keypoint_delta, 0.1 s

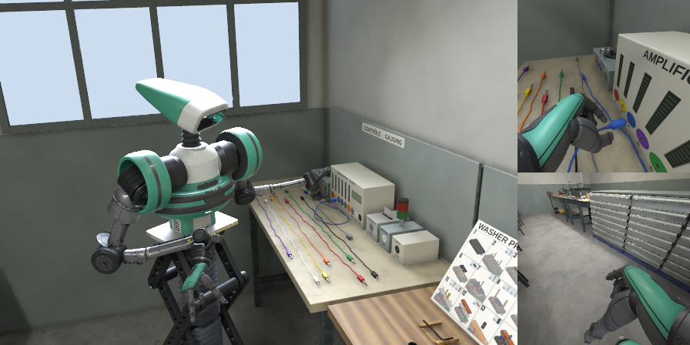R -186 759 1096, 43 80 -41, -70 1 -72, 72, tips 15 -12 123, 15 106 124, 6 43 74, -10 40 66, -22 39 60. L 306 794 2019, 57 81 14, 23 0 -97, 10, tips 15 -29 125, 15 -65 126, 7 -44 74, -10 -40 66, -22 -39 59. Base. Camera 850, -1 30 95, 100 5 0

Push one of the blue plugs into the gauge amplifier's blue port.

R500500500497500497503500504t500500500i500500500m500500500r500500500l500500500 L501500500498500504500500496t500497500i500503500m500500500r500500500l500500500 B500500500
